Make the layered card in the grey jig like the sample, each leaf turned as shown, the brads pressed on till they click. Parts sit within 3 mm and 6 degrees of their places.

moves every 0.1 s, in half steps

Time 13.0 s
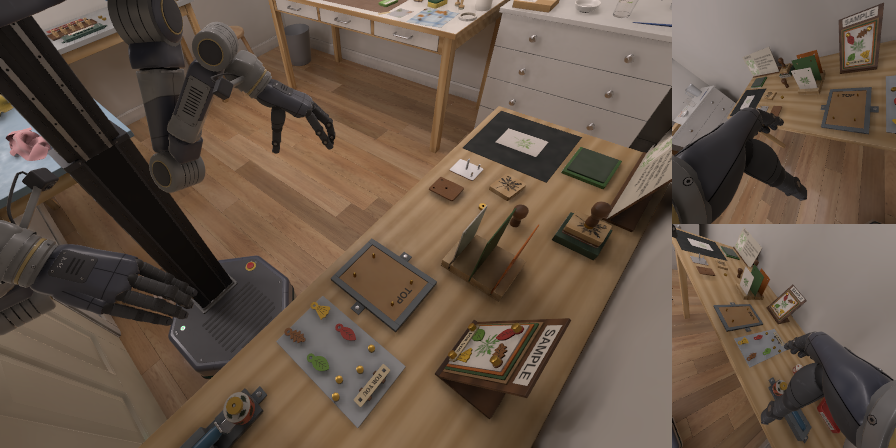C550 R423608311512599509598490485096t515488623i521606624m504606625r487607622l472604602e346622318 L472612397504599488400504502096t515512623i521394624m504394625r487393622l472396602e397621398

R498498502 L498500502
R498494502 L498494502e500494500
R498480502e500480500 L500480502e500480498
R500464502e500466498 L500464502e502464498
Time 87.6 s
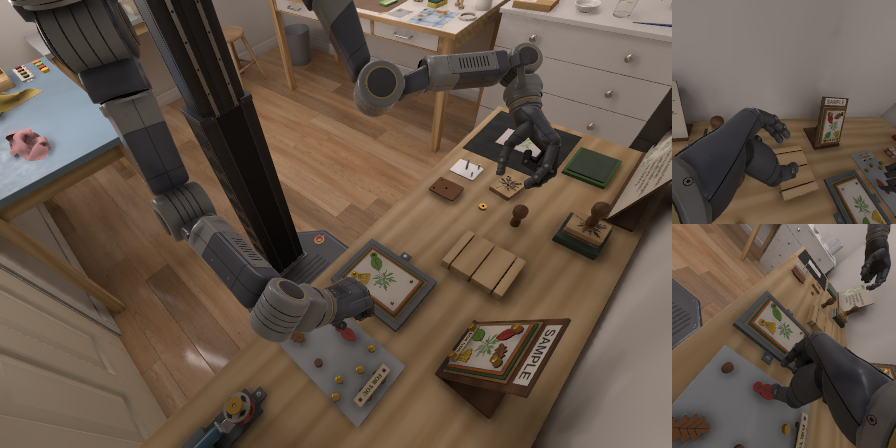C550 R492661321506600495566500575018t515524624i515570626m507543574r490540566l478539559e419611354 L578624375445560442427500569040t515480624i524426626m507425626r490460566l478461560e513593413

R487510474510488512500
R492506488504494506500
R496502496500498504500
R498500500
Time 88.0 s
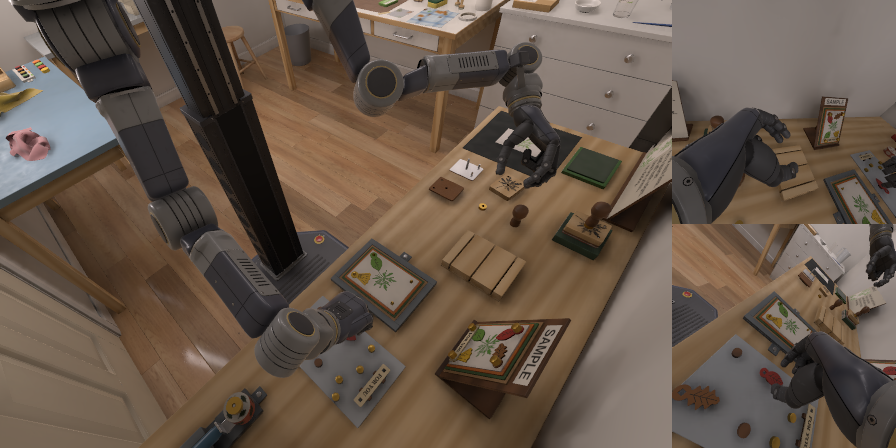C550 R490663317500600500561500579018t515524624i515570626m507543574r490540566l478539559e423607347 L578624375445560442427500569040t515480624i524426626m507425626r490460566l478461560e513593413

hold
hold
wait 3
R498500504
hold
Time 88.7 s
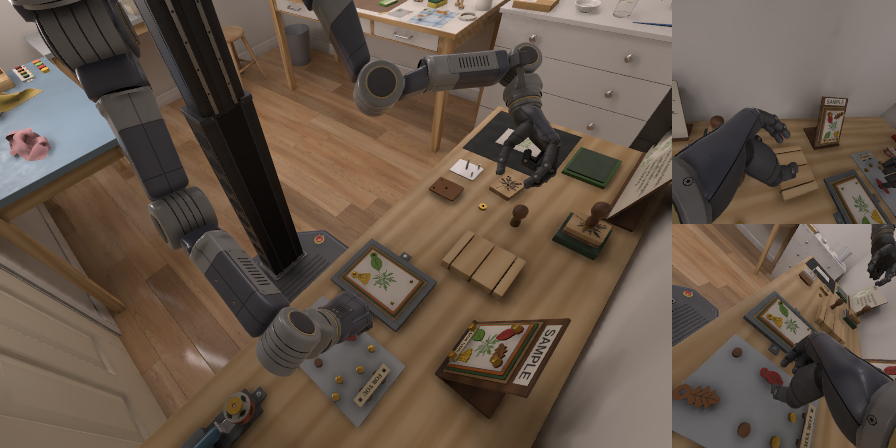C550 R490663317500600500561500579018t515524624i515570626m507543574r490540566l478539559e423607347 L578624375445560442427500569040t515480624i524426626m507425626r490460566l478461560e513593413

hold
R500510500
R500524500500502500500
R498526502
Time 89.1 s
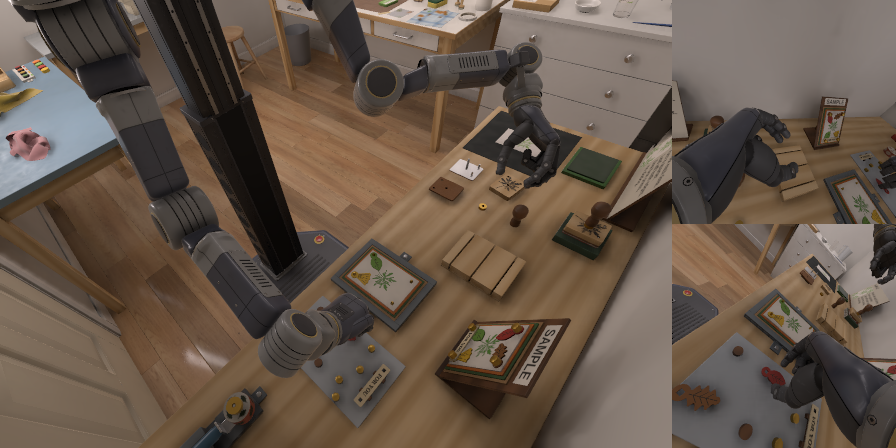C550 R490666317500600500562500579018t515524624i515570626m507543574r490540566l478539559e424607347 L578624375445560442427500569040t515480624i524426626m507425626r490460566l478461560e513593413

R498522502
R498514502
hold
R498500502500500500500
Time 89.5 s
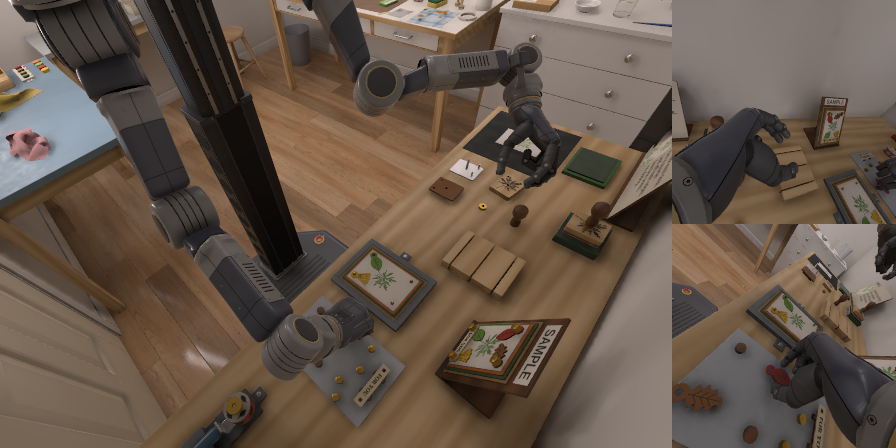C550 R490669317500600500562500579018t515524624i515570626m507543574r490540566l478539559e424607347 L578624375445560442427500569040t515480624i524426626m507425626r490460566l478461560e513593413

Rt500504500i500494499
Rt500505500i500493500
Ri501493500
Rt500505500i501494500
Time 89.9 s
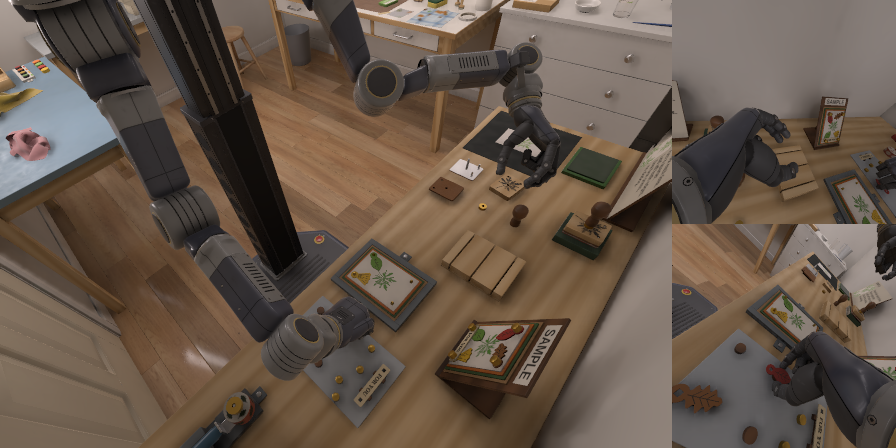C550 R490669317500600500562500579011t515528624i515565626m507543574r490540566l478539559e424607347 L578624375445560442427500569040t515480624i524426626m507425626r490460566l478461560e513593413

Rt501500500i500496499
Rt501504499i501493498m500500499r500500499l501500499
Rt501505498m500500497r500500497l501500497
Rt500507499
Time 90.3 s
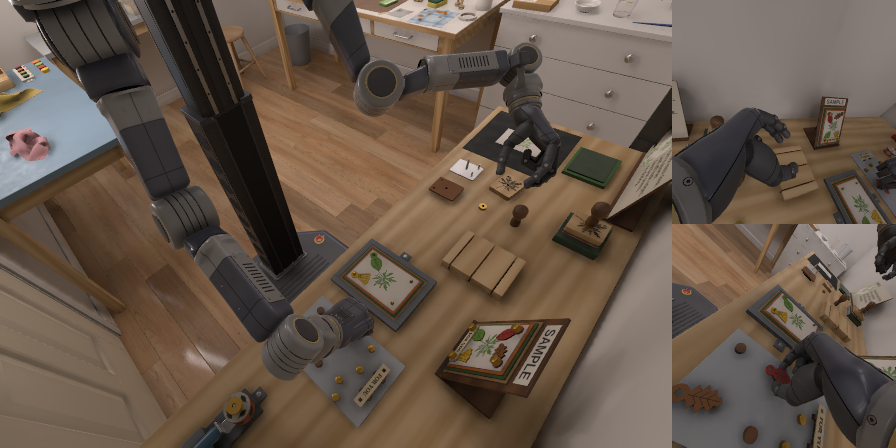C550 R490669317500600500562500579010t515528624i515563626m507543572r490540564l479539557e424607347 L578624375445560442427500569040t515480624i524426626m507425626r490460566l478461560e513593413

Ri501494499m500500497r500500497l500500497
Rt500506499m500500497r500501497l500501498
Rm500500497
R498498502
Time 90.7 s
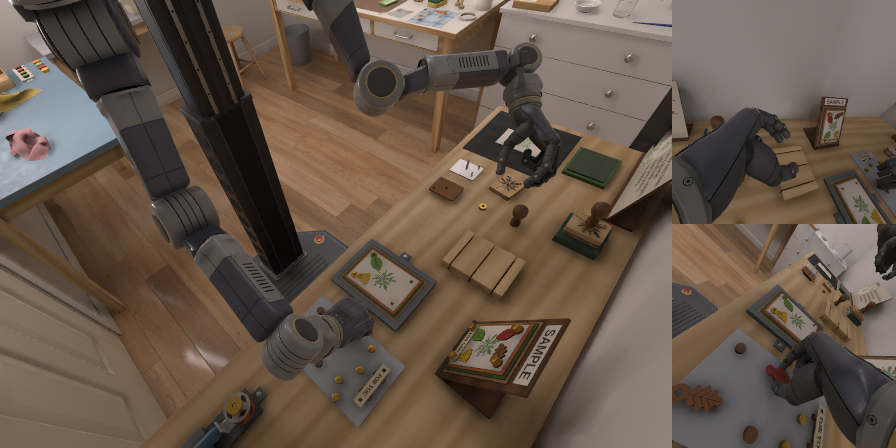C550 R490669317500600500562500578010t515528625i515563626m507543568r490541561l479540555e424607347 L578624375445560442427500569040t515480624i524426626m507425626r490460566l478461560e513593413

R498488502500502500500
R502476504500508500500
R510472510498526498500
R517476518498546498500
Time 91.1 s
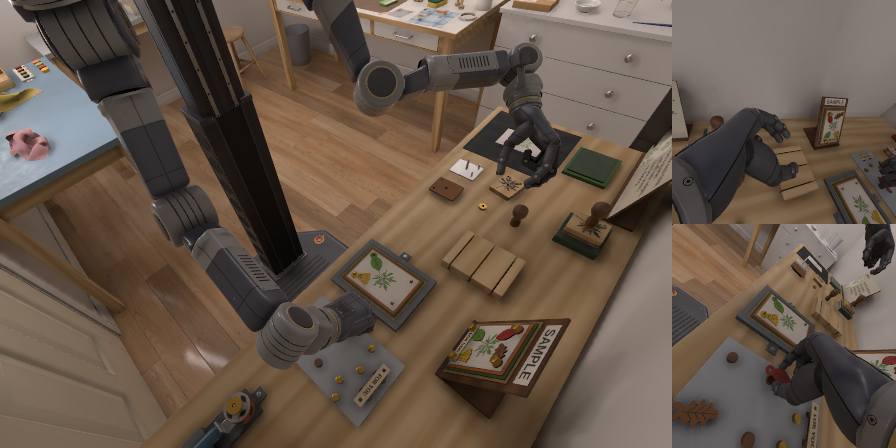C550 R492665319501600499573500569010t515528625i515563626m507543568r490541561l479540555e422609350 L578624375445560442427500569040t515480624i524426626m507425626r490460566l478461560e513593413

R521478525496564498500
R527478531494574498500
R531482533494580498500
R531488531494580498500
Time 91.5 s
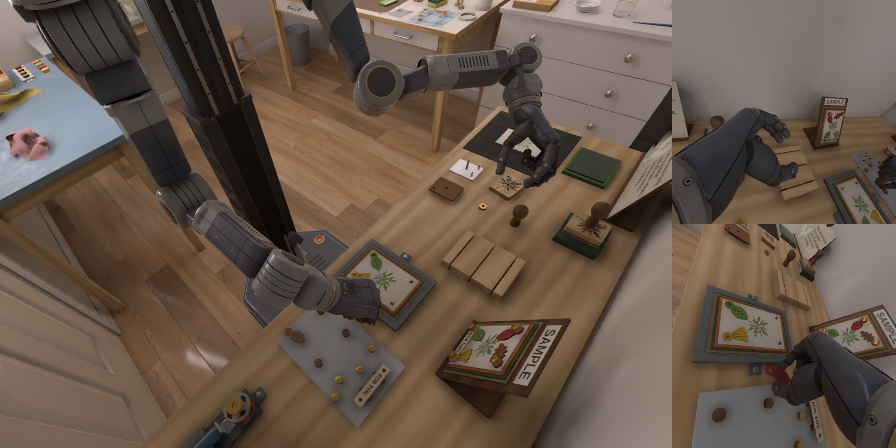C550 R498661325500600495598501518010t515528625i515563626m507543568r490541561l479540555e415616366 L578624375445560442427500569040t515480624i524426626m507425626r490460566l478461560e513593413

R529494531494578498500
R529500531496578500500
R531502531496578502500e503504530
R531500529494576502500e521502523
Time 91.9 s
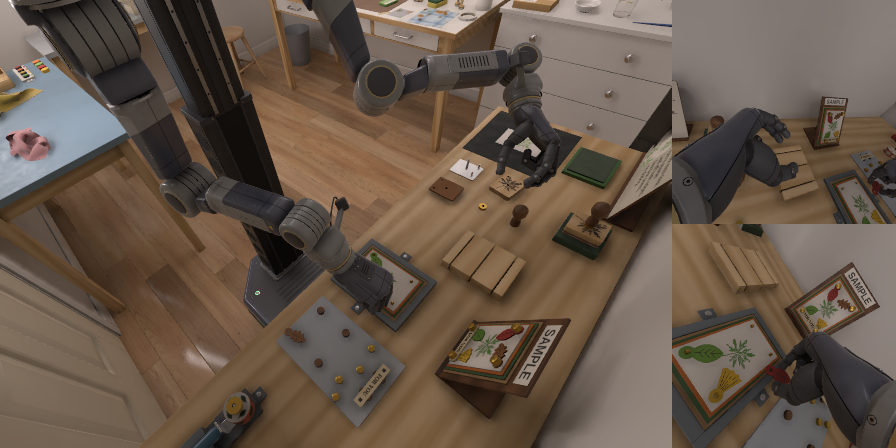C550 R505661331495600492592501461010t515528625i515563626m507543568r490541561l479540555e413618376 L578624375445560442427500569040t515480624i524426626m507425626r490460566l478461560e513593413

R529498529494576502500e534498513
R529500527496578502500
R531498527494580504500
R531498527494580504500
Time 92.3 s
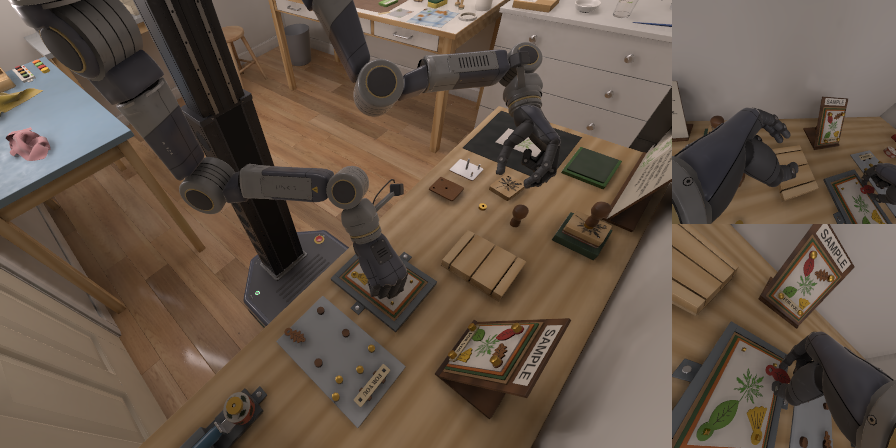C550 R512660337488599493554501416010t515528625i515563626m507543568r490541561l479540555e423617377 L578624375445560442427500569040t515480624i524426626m507425626r490460566l478461560e513593413

R531500527496582504500
R531502527498582506500
R529504525498574504500
R525510521498566504500
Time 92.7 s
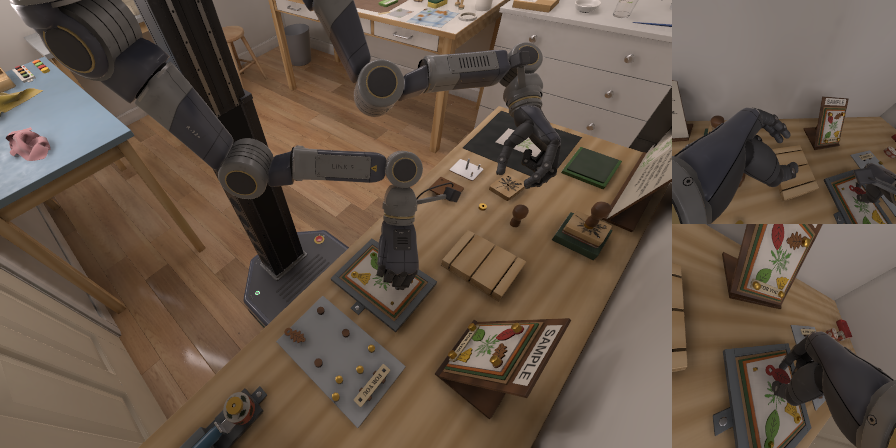C550 R519662343483599500498500400010t515528625i515563626m507543568r490541561l479540555e446607377 L578624375445560442427500569040t515480624i524426626m507425626r490460566l478461560e513593413

R519512519500556504500
R510508516500540502500
R504506508500524502500
R500504504502512502500
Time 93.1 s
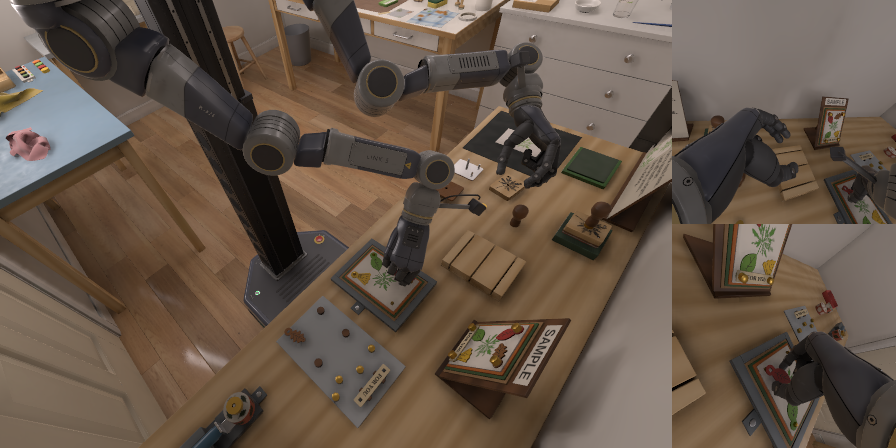C550 R522663346481598505472499404010t515528625i515563626m507543568r490541561l479540555e462594378 L578624376445560442427500569040t515480624i524426626m507425626r490460566l478461560e513593413

R496500502502506500500
hold
hold
Rt501506498m500501499r500501499l500500499
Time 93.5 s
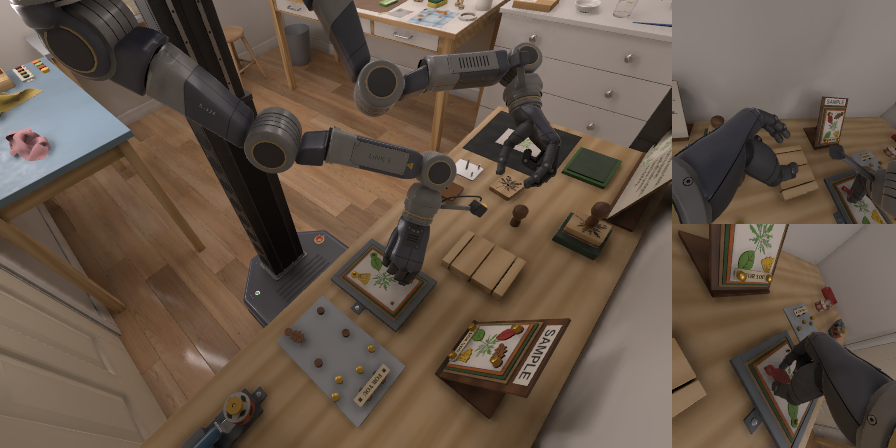C550 R522664346481598506470500405010t515528625i515563626m507543568r490541561l479540555e463593378 L578624376445560442427500569040t515480624i524426626m507425626r490460566l478461560e513593413

hold
hold
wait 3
R496498498
hold
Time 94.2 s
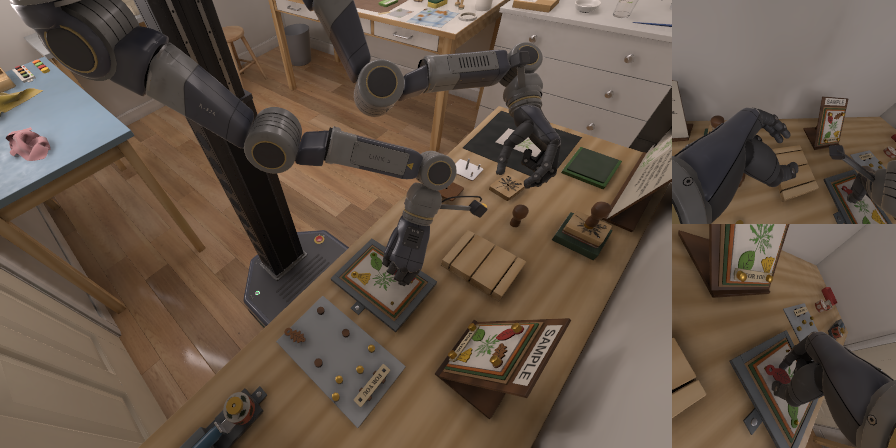C550 R522664346481598506470500405011t515528624i515563626m507544567r490542560l478540554e463593378 L578624376445560442427500569040t515480624i524426626m507425626r490460566l478461560e513593413

R496498498
hold
hold
R496500500496500500500
R496502500494502500500
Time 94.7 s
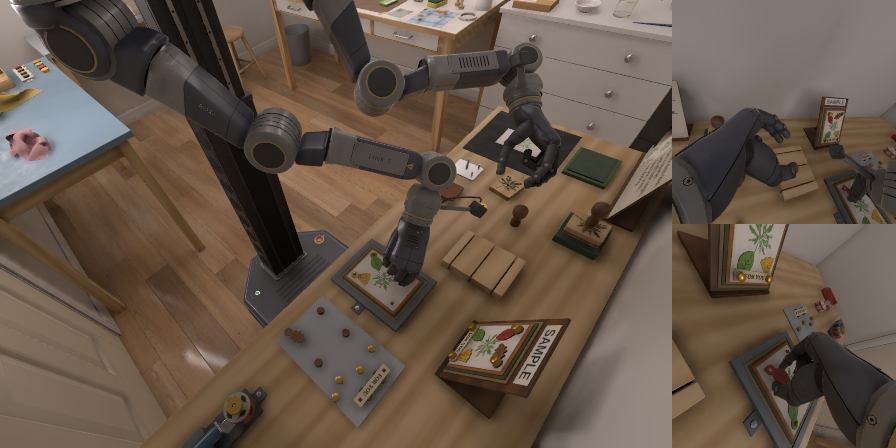C550 R522664346481598504470499405011t515528624i515563626m507544567r490542560l478540554e464593378 L578624376445560442427500569040t515480624i524426626m507425626r490460566l478461560e513593413

R496502502492502500500
R496502502494502502500
R496506500
R496506500498500500500
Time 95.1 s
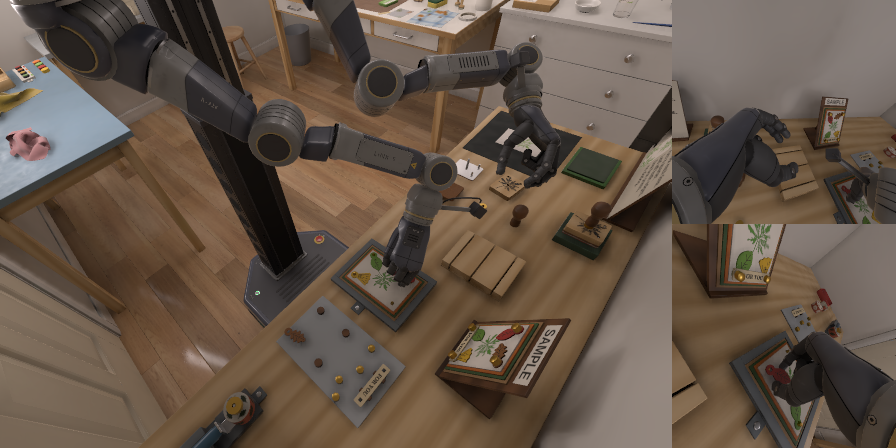C550 R522665346480598501469495405011t515528624i515563626m507544567r490542560l478540554e466589379 L578624376445560442427500569040t515480624i524426626m507425626r490460566l478461560e513593413

hold
Rt501504500i500496499
Rt501501500i500498500
Rt500499500i500501500
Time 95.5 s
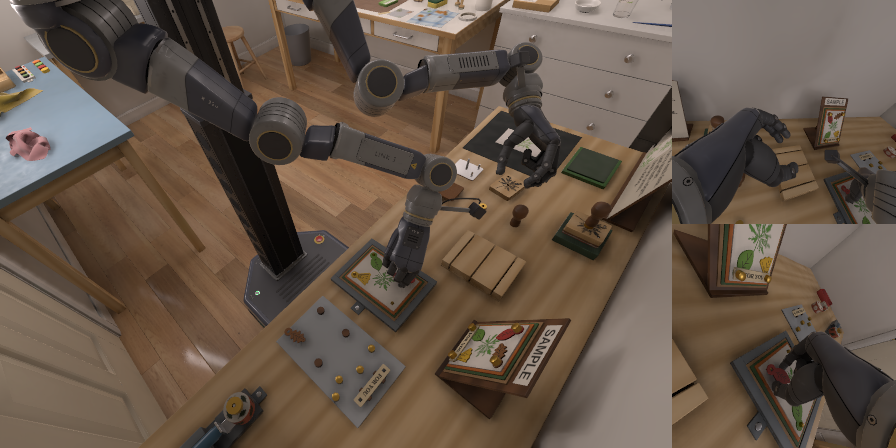C550 R522665346480598500469494405011t515528624i515563626m507544567r490542560l478540554e467589379 L578624376445560442427500569040t515480624i524426626m507425626r490460566l478461560e513593413

Rt500498500i500502500
Rt500496500i500503500
Rt500495500i500504499
Rt500493500i500505499m500500502r500500502l500500502
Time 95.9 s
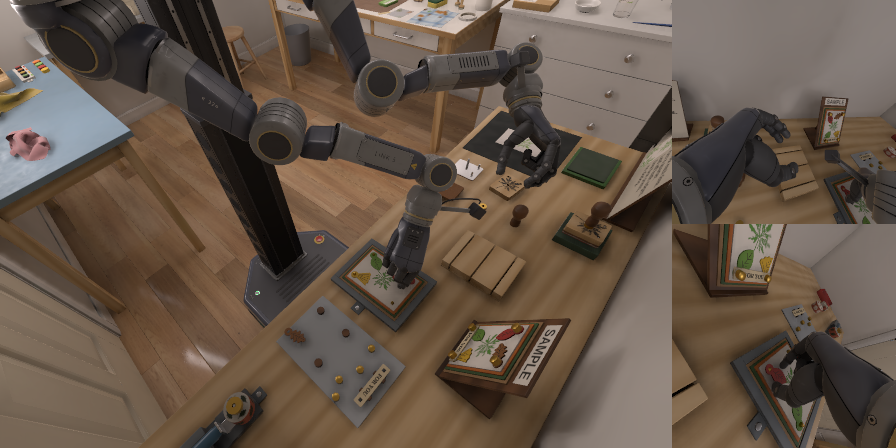C550 R522666346480598500469494405014t515526624i515567626m507544567r490542560l478540554e467589379 L578624376445560442427500569040t515480624i524426626m507425626r490460566l478461560e513593413

Rt500493500i500503499m500501503r500499504
Rt500499500m499501503r500499505
Rt500503500m499500502r500499503l500500502
Rm500500502r500500502
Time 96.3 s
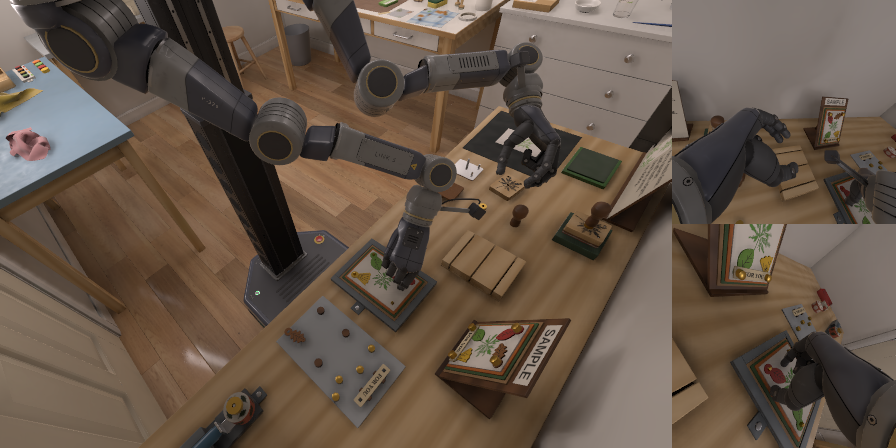C550 R522666346480598500469494405020t515522624i515570625m506545570r490540565l478540557e467589379 L578624376445560442427500569040t515480624i524426626m507425626r490460566l478461560e513593413

Rm500500502l500500502
Rm500500502l501499502
R496494500l500500501
R496482498l500499501
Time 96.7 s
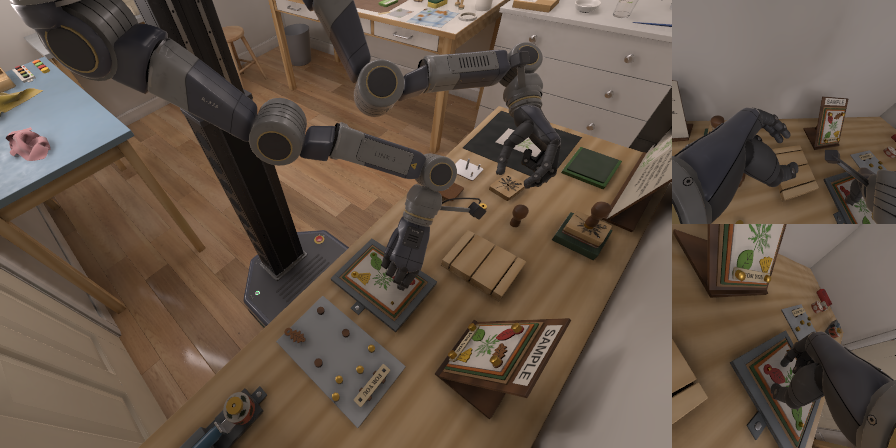C550 R522665346480598500469494405018t515524624i515570625m506545573r490541566l478540559e466589379 L578624376445560442427500569040t515480624i524426626m507425626r490460566l478461560e513593413

R492472496500500498500t500499500m500499501
R474474491498502492500
R458482483498502486500m500499501
R449488479496502484500m500500501
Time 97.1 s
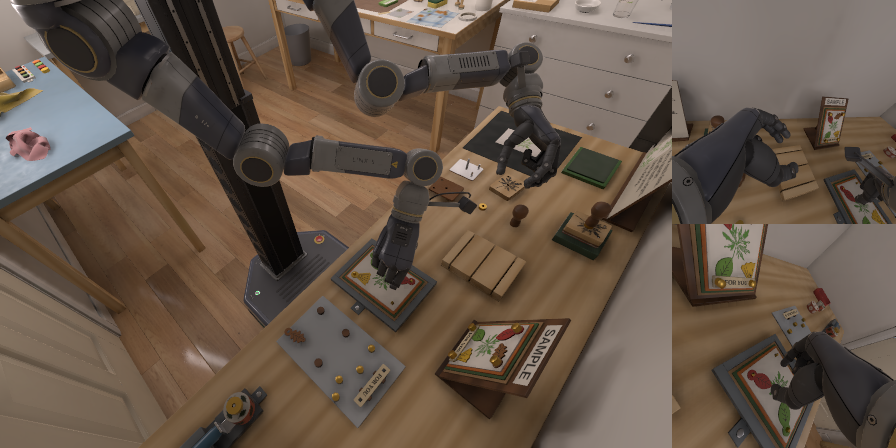C550 R517660343487599499468495406019t515523624i515570625m506543574r490541566l478539559e455601378 L578624376445560442427500569040t515480624i524426626m507425626r490460566l478461560e513593413

R439490476493504480500
R423492468493506474500
R411494463491506470500
R405496461489506468500
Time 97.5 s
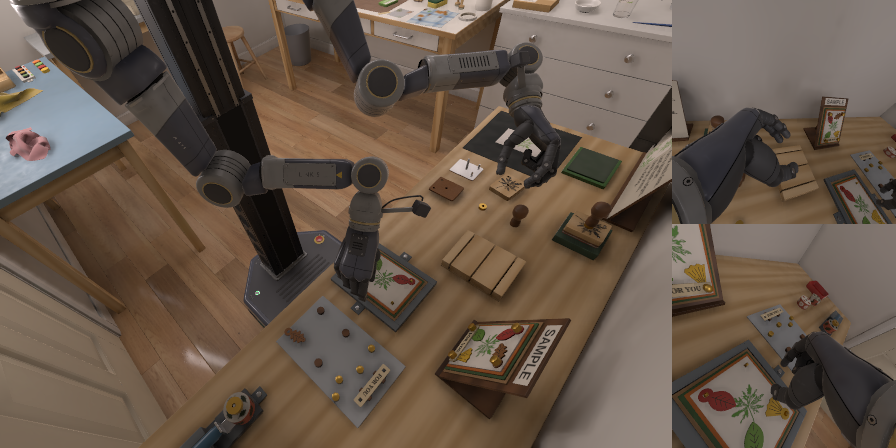C550 R500659336507599493463496407019t515523624i515570625m506544574r490541566l478539559e432614378 L578624376445560442427500569040t515480624i524426626m507425626r490460566l478461560e513593413

R401498459489508466500
R399500459489508466500
R399500459487508466500
R401502459487508466500
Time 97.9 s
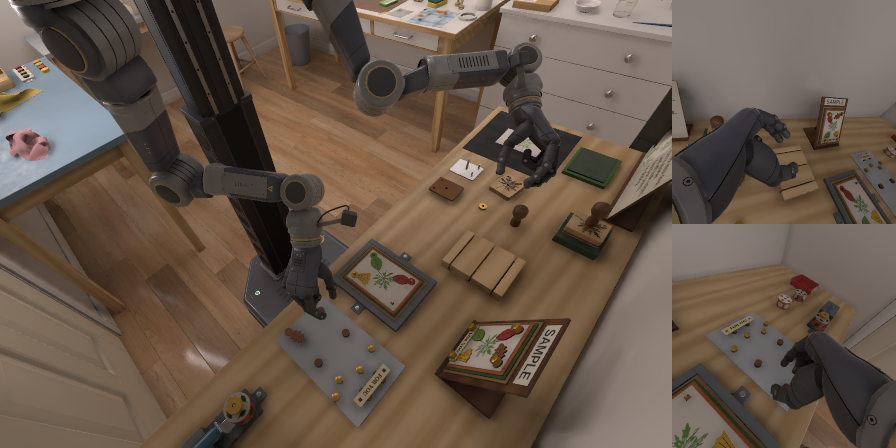C550 R479659327532593483457498410019t515523624i515570625m506544574r490541566l478539559e403619385 L578624375445560442427500569040t515480624i524426626m507425626r490460566l478461560e513593413

R405506461487506468500
R411518465487506470500
R427524472489506476500
R451520481494504484500
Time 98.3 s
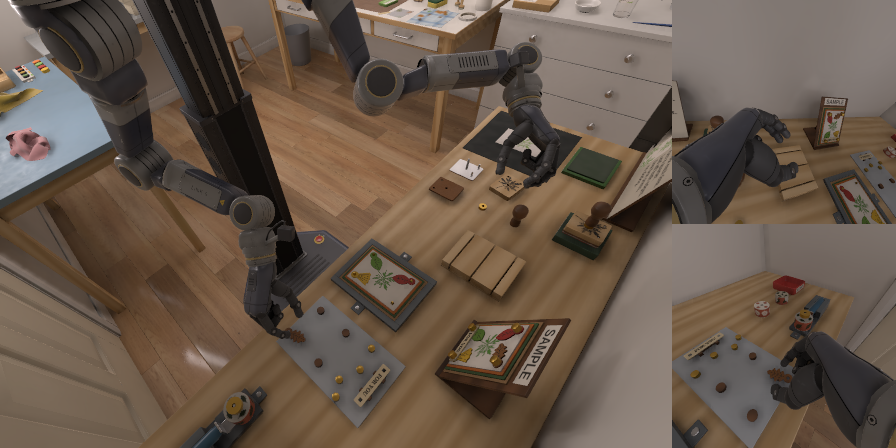C550 R462662319548584474453500412019t515523624i515570625m506544574r490541566l478539559e383614395 L578624375445560442427500569040t515480624i524426626m507425626r490460566l478461560e513593413

R474514491496502490500
R488506496
R494502498
hold
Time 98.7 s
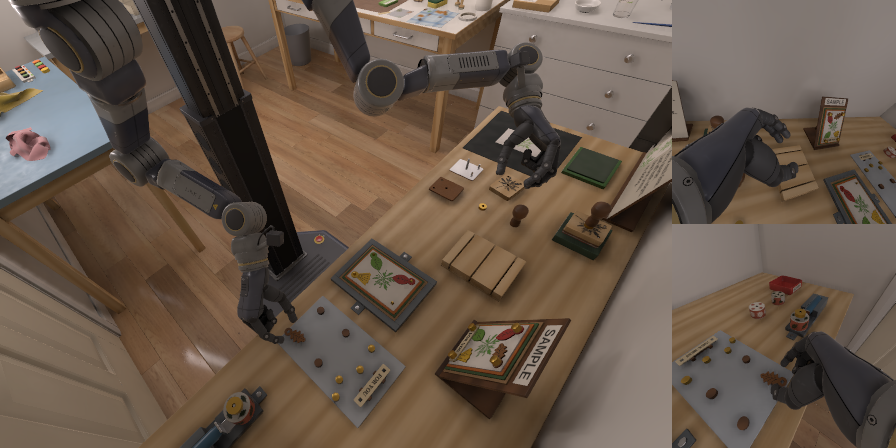C550 R459664318551582473453500412019t515523624i515570625m506544574r490541566l478539559e380612397 L578624375445560442427500569040t515480624i524426626m507425626r490460566l478461560e513593413

hold
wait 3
R502500504
hold
hold
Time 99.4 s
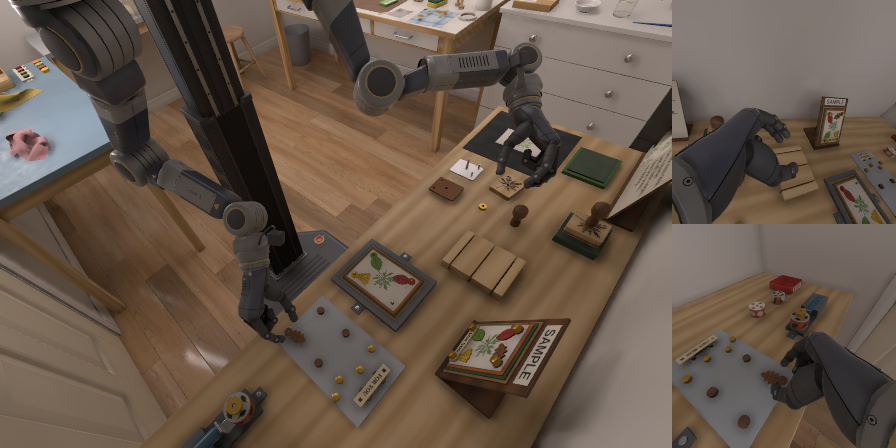C550 R460664318551582473453500412019t515523624i515570625m506544574r490541566l478539559e380613397 L578624375445560442427500569040t515480624i524426626m507425626r490460566l478461560e513593413

hold
R506510498
R514522496
R516524494
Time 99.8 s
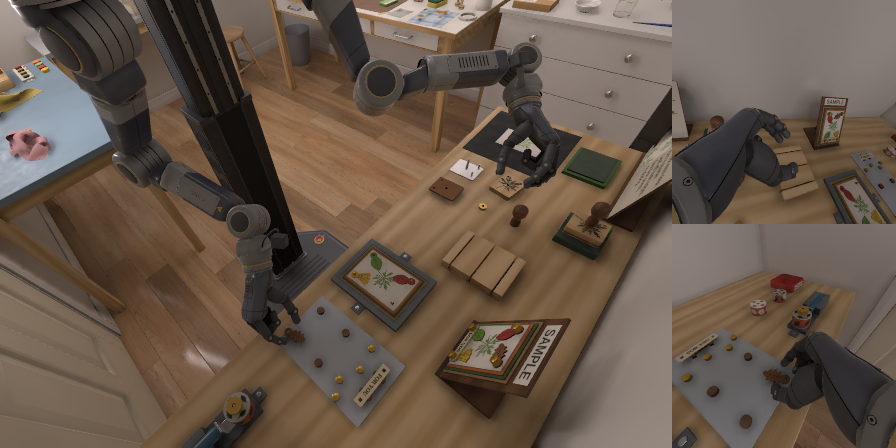C550 R461666318551582473453500412019t515523624i515570625m506544574r490541566l478539559e382613396 L578624375445560442427500569040t515480624i524426626m507425626r490460566l478461560e513593413

R514520494
R506512498
hold
hold
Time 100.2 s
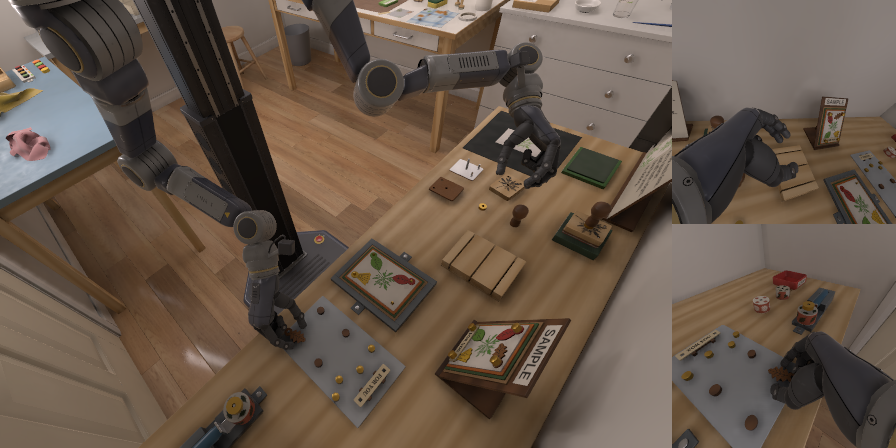C550 R463669317551582473453500412019t516523624i515570625m506544574r490541566l478539559e384614395 L578624375445560442427500569040t515480624i524426626m507425626r490460566l478461560e513593413

Rt499503500i499497500
Ri499496500
Rt500504500i500496500
Rt500503500i501495500
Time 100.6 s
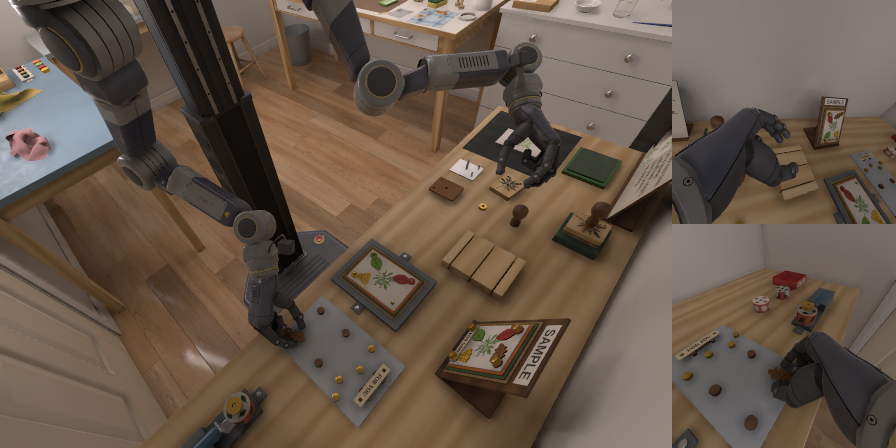C550 R463669317551582473453500412015t515526624i515568625m506544574r490541566l478539559e384614395 L578624375445560442427500569040t515480624i524426626m507425626r490460566l478461560e513593413

Rt500503500i501495500
Rt500499500i500499500
Rt500503499i500496498m500500499r500500499l501500499
Rt500504499m500500497r500500497l501501498
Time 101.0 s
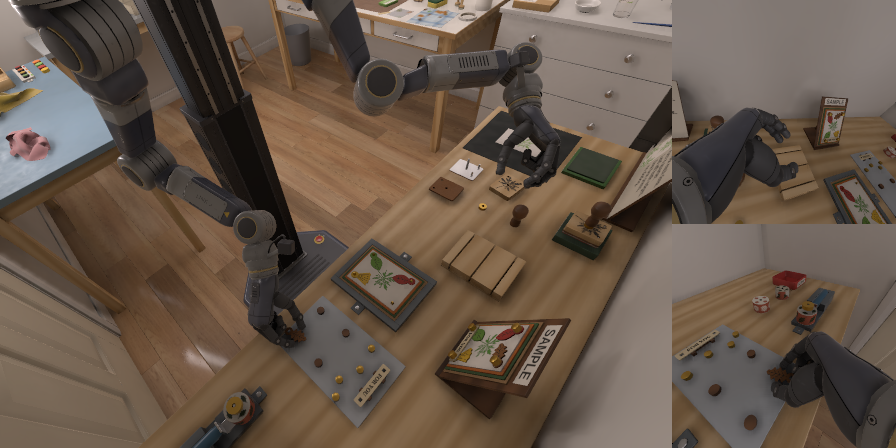C550 R463669317551582473453500412013t516526624i516566625m506544574r490541566l478539559e384614395 L578624375445560442427500569040t515480624i524426626m507425626r490460566l478461560e513593413

Rt499505499i500496499l501500497
Rm500500497r500500497l500500497
Rt499504500i500497500m500500497r499500497l500500498
Rm500500497r499501498l500501499
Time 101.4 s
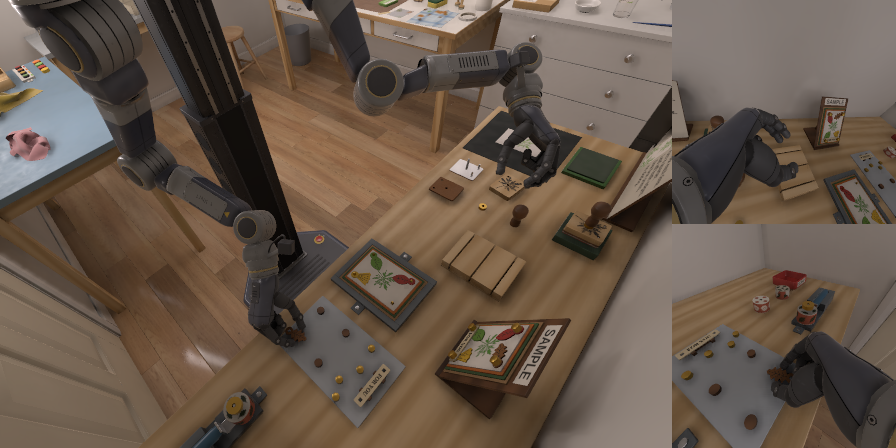C550 R463669317551582473453500412013t516527624i515565625m506544570r490541562l479539556e384614395 L578624375445560442427500569040t515480624i524426626m507425626r490460566l478461560e513593413

Rl500501499
Rt500504499i501496499
Rt500505499i501495499
Re508502510
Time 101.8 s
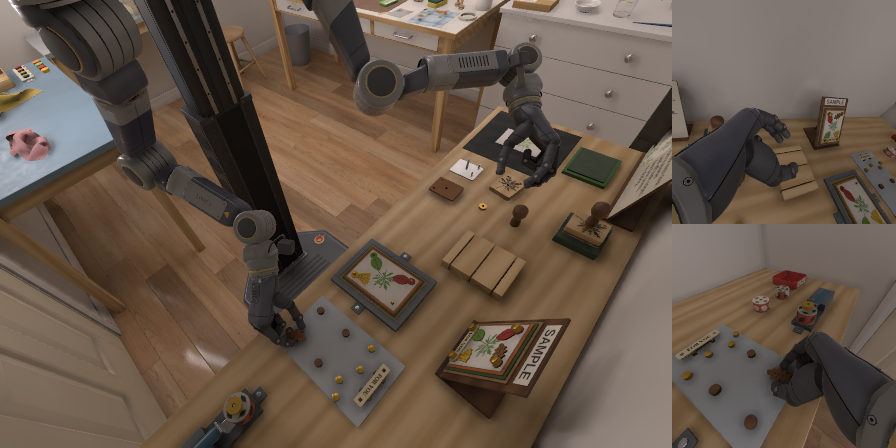C550 R463669317551582473453500412012t516527624i516565625m506544568r490541561l478540555e384614395 L578624375445560442427500569040t515480624i524426626m507425626r490460566l478461560e513593413

Rm500500499r500500499e515502520
Re515500520
Re515500518
Re515500518
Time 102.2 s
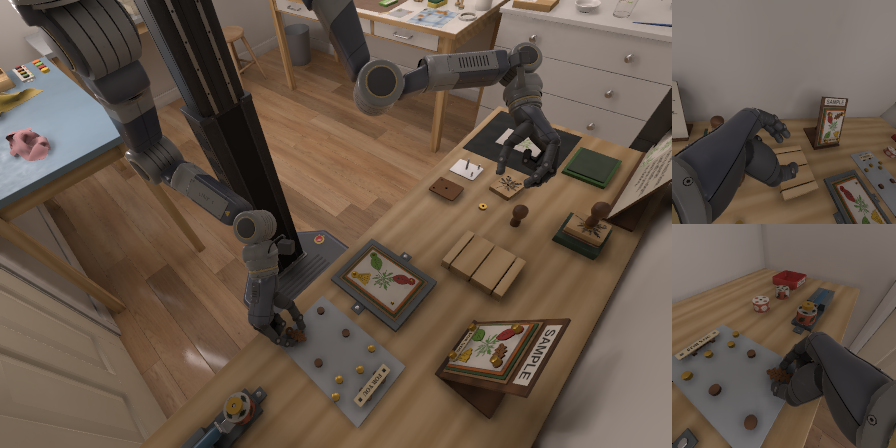C550 R463669317551582473453500412012t516527624i516565625m506544567r490541560l478540555e387614400 L578624375445560442427500569040t515480624i524426626m507425626r490460566l478461560e513593413

Re515500520
R500494502500498500500
R502482502500496500500
R514472506500484498500
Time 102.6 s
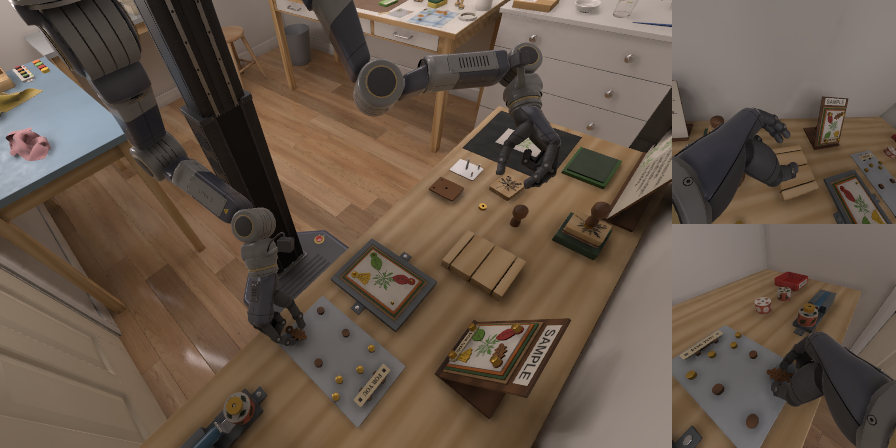C550 R464667317552582475455500411012t516527624i516565625m506544567r490541560l478540555e388614402 L578624375445560442427500569040t515480624i524426626m507425626r490460566l478461560e513593413

R532470511498468496500
R548474517498452494500
R557478518500440492500
R559482518500438492500
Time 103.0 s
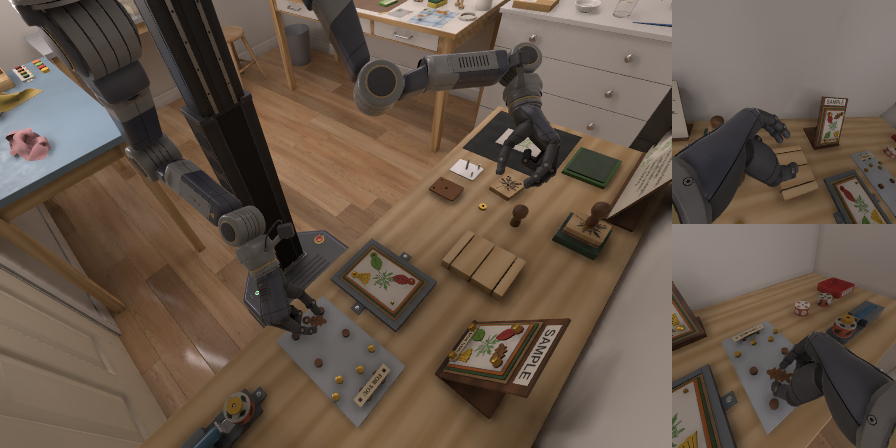C550 R476662322561579496492501400012t516527624i516565625m506544567r490541560l478540555e386614401 L578624375445560442427500569040t515480624i524426626m507425626r490460566l478461560e513593413

R558490516500442492500
R556496516500444494500
R556498516500444494500
R557500518502444494500
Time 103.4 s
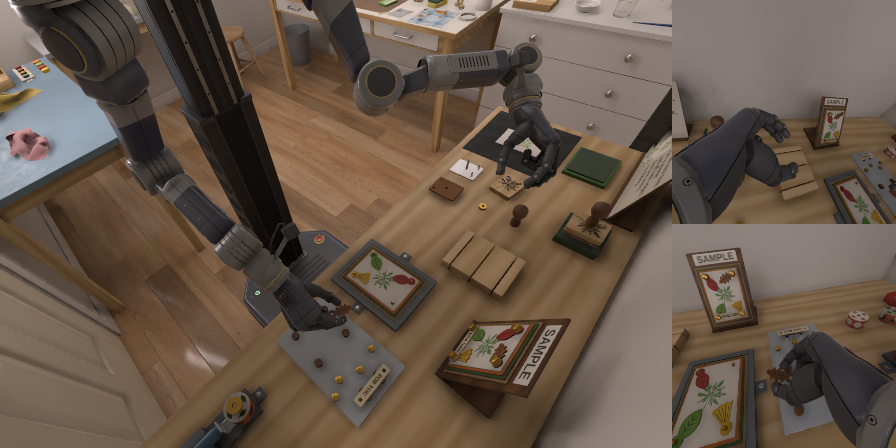C550 R489661326560576523535501406012t516527624i516565625m506544567r490541560l478540555e389616392 L578624375445560442427500569040t515480624i524426626m507425626r490460566l478461560e513593413

R557500520504444494500
R565500522504438494500
R577500524504430492500
R581502526506426492500
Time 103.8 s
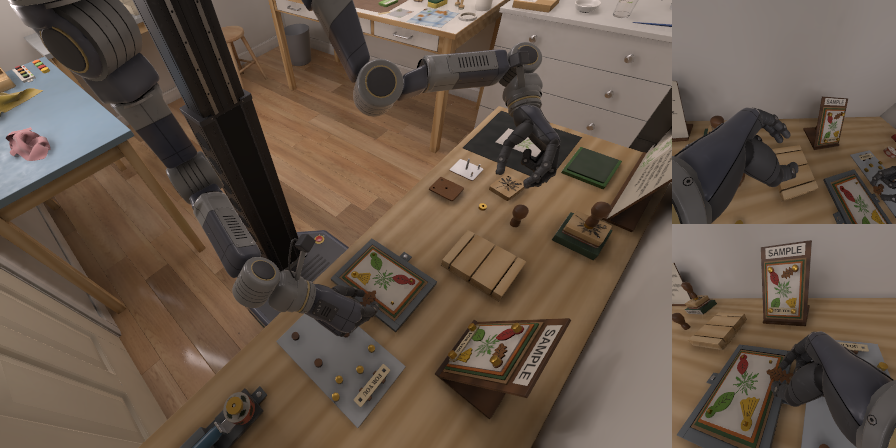C550 R504662332545572553575501434012t516527624i516565625m506544567r490541560l478540555e412619386 L578624375445560442427500569040t515480624i524426626m507425626r490460566l478461560e513593413

R579508524506428494500
R561510518504444496500
R538508513502462498500
R518506509500478498500
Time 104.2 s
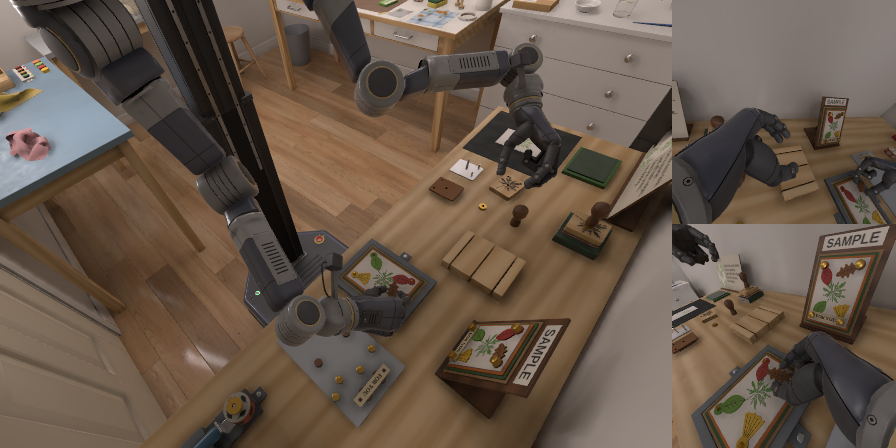C550 R516664335524569569594500467012t516527624i516565625m506544567r490541560l478540555e436612371 L578624375445560442427500569040t515480624i524426626m507425626r490460566l478461560e513593413

R506502506
R500500504498498500500
hold
hold
R498500500
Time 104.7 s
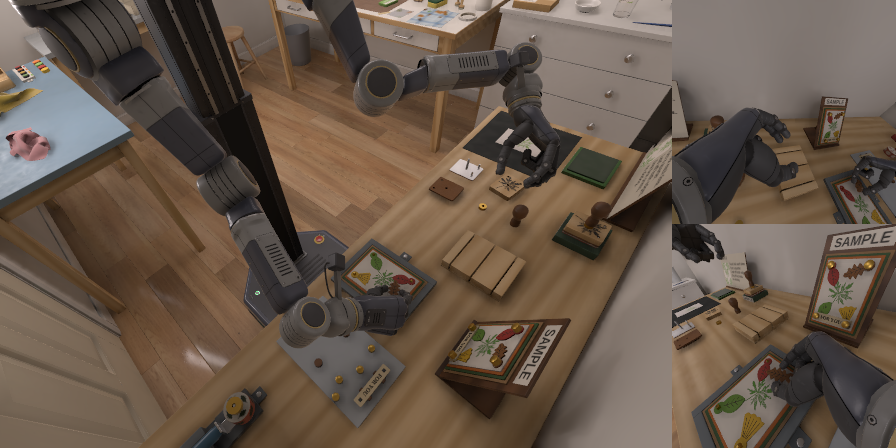C550 R516664336523569569595500469012t516527624i516565625m506544567r490541560l478540555e438610369 L578624375445560442427500569040t515480624i524426626m507425626r490460566l478461560e513593413

R500504500502502502500
R500508500502504504500
R500508500500502504500
R498508500
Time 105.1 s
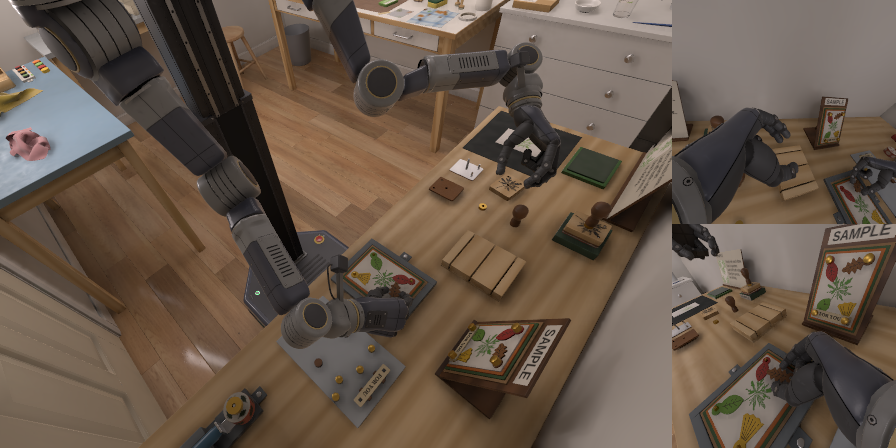C550 R516666336522569569595502468012t516527624i516565625m506544567r490541560l478540555e438610368 L578624375445560442427500569040t515480624i524426626m507425626r490460566l478461560e513593413

R498504500
Rt500504499i500497499m500500501
Rt500501500i500499500m500500501
Rt500499500i500501500m500500499
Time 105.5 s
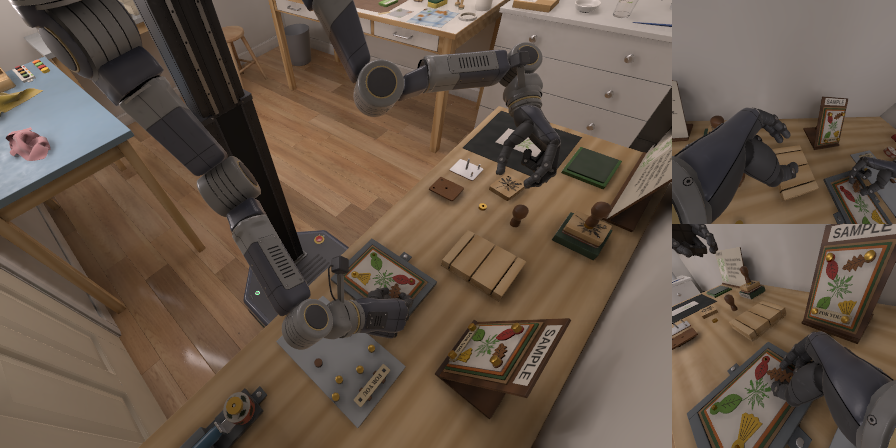C550 R516666335522569569595502468013t516527624i515565625m507544568r490541560l478540555e438610368 L578624375445560442427500569040t515480624i524426626m507425626r490460566l478461560e513593413

Rt500498500i500502500m500500499
Rt500497500i500503500
Rt500497500i500504500
hold
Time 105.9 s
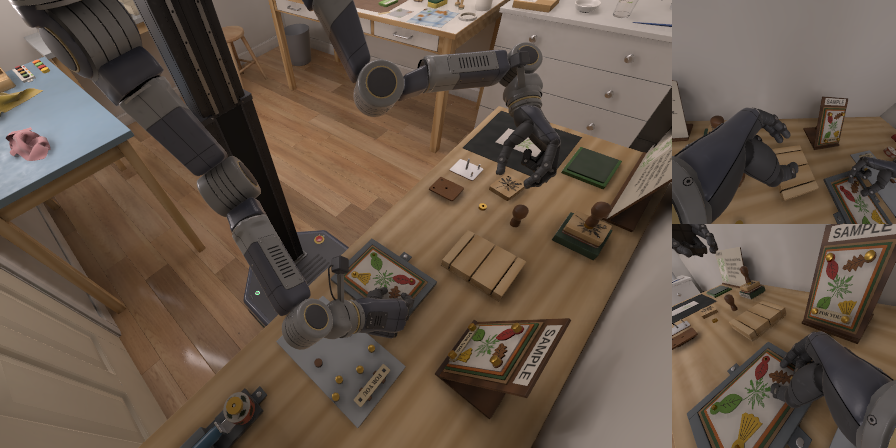C550 R516666335522569569595502468017t515524625i516568625m507544567r490541560l478540555e438610368 L578624375445560442427500569040t515480624i524426626m507425626r490460566l478461560e513593413

hold
Ri500502500
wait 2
Rm500500503r500500502l500500502
Rm500500505
Ri500499500m500500505r500500502
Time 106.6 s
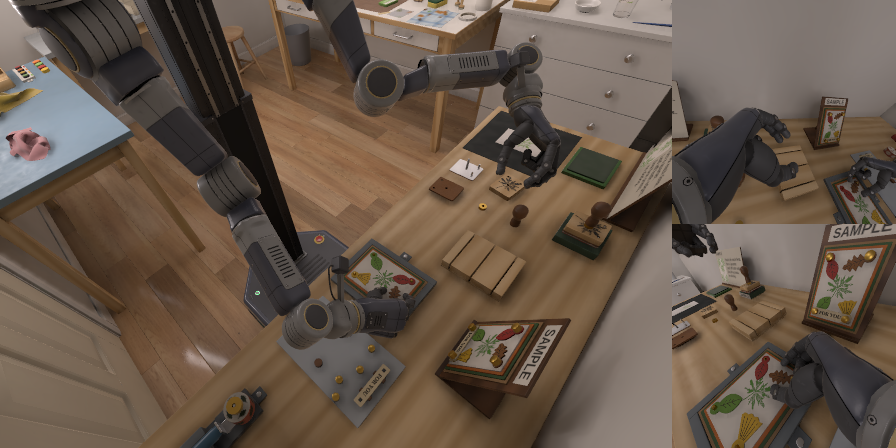C550 R516666336522569569595502468020t515523625i516571625m507544570r490541562l478540556e438610368 L578624375445560442427500569040t515480624i524426626m507425626r490460566l478461560e513593413

Rm500500504r500500502l500500502
Rr500500502
R496498500r500500502
Rr500500502l501500501
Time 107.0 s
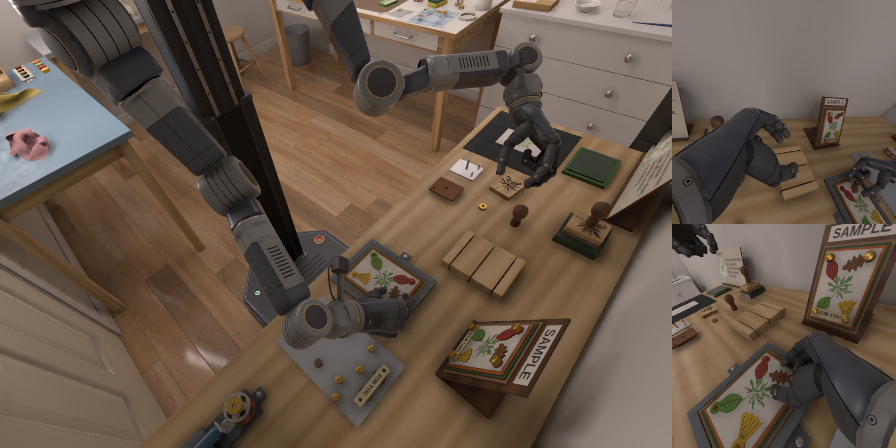C550 R516666335522569569595502468019t515523625i516570625m507544574r490541564l478540558e438610368 L578624375445560442427500569040t515480624i524426626m507425626r490460566l478461560e513593413

hold
Rr500499501
Rr500499501l500499501
R498490502
R498478500
R494470488498504500500t500502500i500499500
